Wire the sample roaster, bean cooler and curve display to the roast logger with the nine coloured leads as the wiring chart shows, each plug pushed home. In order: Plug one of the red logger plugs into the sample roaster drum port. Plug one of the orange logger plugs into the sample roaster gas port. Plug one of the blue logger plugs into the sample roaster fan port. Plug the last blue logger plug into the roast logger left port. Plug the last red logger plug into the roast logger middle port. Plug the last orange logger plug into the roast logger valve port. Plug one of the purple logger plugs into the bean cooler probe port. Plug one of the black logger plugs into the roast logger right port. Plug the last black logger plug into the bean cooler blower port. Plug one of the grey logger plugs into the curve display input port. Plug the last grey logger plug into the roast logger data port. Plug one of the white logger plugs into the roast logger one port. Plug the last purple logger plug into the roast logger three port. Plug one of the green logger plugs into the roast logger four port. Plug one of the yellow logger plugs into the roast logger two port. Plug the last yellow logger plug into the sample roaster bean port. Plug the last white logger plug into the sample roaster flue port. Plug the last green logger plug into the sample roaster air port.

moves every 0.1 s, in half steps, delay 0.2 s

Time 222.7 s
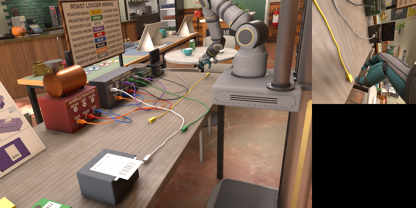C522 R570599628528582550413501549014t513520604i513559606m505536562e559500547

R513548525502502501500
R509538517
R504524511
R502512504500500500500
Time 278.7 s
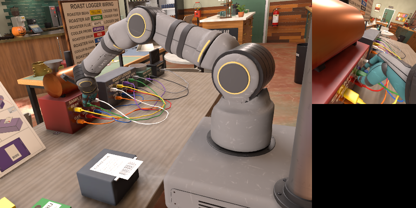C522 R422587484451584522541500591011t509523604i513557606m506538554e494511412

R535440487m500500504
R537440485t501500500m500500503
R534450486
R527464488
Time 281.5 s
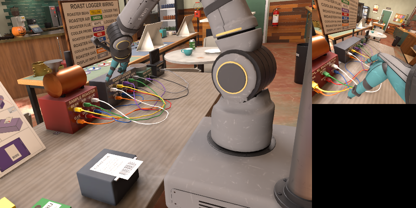C522 R458557467451584522541500591061t513489603i513589604m506537562e524476392

hold
hold
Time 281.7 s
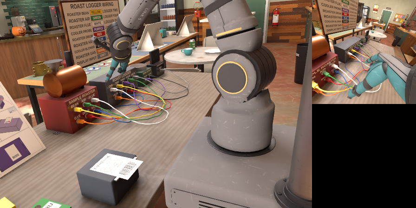C522 R458557467451585522541500591061t513489603i513589604m506537562e524476392

hold
hold
hold
hold
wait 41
done
